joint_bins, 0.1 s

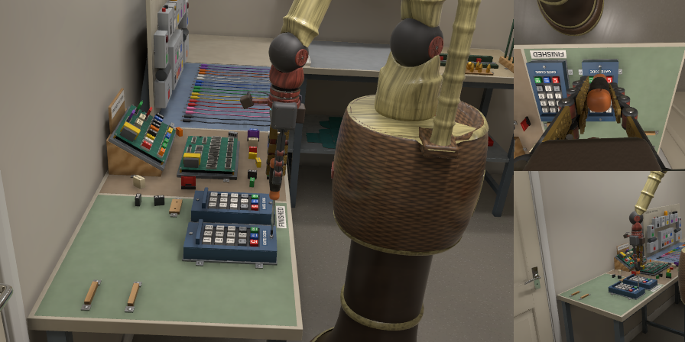R joints -44 3 37 112 -4 28 -141, 343 287 222, 3 -2 -100, -14 99 -2, 31. Torso joints 386. Base. Camera 284 1449 797, 8 -89 -44, -99 -11 5

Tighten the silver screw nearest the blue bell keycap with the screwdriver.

128 128 129 128 128 127 128 42 128 128 128 128
